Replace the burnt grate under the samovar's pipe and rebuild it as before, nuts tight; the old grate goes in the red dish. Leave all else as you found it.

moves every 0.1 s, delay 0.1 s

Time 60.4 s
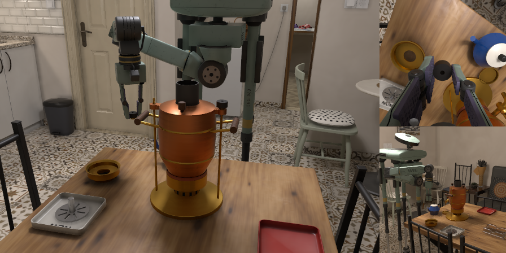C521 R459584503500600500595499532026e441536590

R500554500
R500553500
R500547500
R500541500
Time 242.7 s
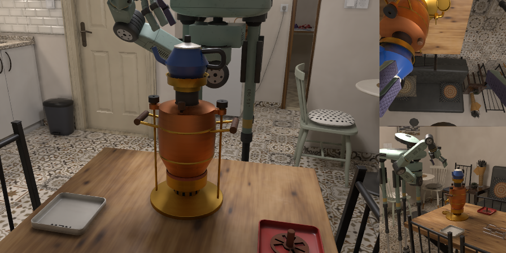C521 R488517499549587489520501598120e447523575

R500501516
R500501506
hold
hold
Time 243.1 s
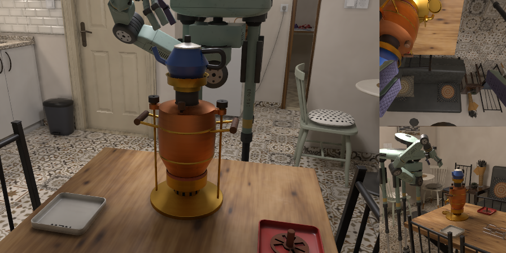C521 R488517505549587490520500598120e447524578

hold
hold
hold
hold
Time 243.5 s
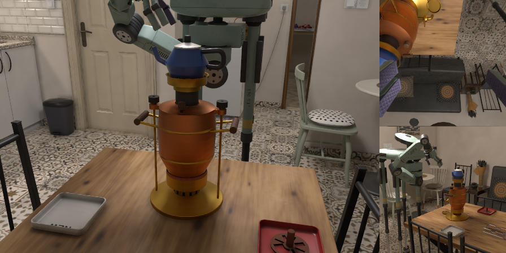C521 R488517505549587490520500598120e447524578

hold
hold
hold
hold
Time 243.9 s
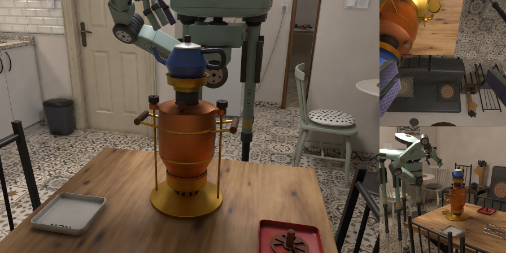C521 R488517505549587490520500598120e447524578

done
